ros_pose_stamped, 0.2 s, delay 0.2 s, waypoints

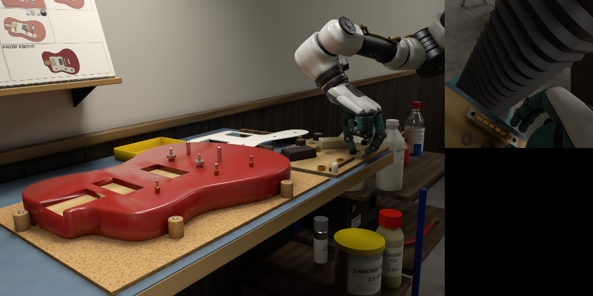R 257 -316 34, 0 0 -100, -61 80 0, 23, tips 15 28 124, 24 65 125, 6 66 125, -10 40 66, -22 39 60. Base. Camera 736 479 258, -21 -95 -24, -97 22 -4
pose: {position: {x: 0.2566, y: -0.3157, z: 0.0344}, orientation: {x: -0.319, y: 0.948, z: -0.002, w: 0.002}}
gripper: {position: 0.0230}
thumb: {thumb_x: 0.0150, thumb_y: 0.0278, thumb_z: 0.1244}
index: {index_x: 0.0236, index_y: 0.0655, index_z: 0.1252}
middle: {middle_x: 0.0061, middle_y: 0.0661, middle_z: 0.1251}
ring: {ring_x: -0.0097, ring_y: 0.0402, ring_z: 0.0664}
little: {little_x: -0.0216, little_y: 0.0391, little_z: 0.0598}
base: {forward: 0.0000, left: 0.0000, turn_left: 0.000}

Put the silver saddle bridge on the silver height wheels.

pose: {position: {x: 0.2568, y: -0.3160, z: 0.0240}, orientation: {x: -0.315, y: 0.949, z: -0.003, w: 0.001}}
gripper: {position: 0.0226}
thumb: {thumb_x: 0.0150, thumb_y: 0.0272, thumb_z: 0.1241}
index: {index_x: 0.0236, index_y: 0.0656, index_z: 0.1253}
middle: {middle_x: 0.0061, middle_y: 0.0654, middle_z: 0.1244}
ring: {ring_x: -0.0097, ring_y: 0.0402, ring_z: 0.0667}
little: {little_x: -0.0213, little_y: 0.0384, little_z: 0.0598}
base: {forward: 0.0006, left: 0.0004, turn_left: 0.000}
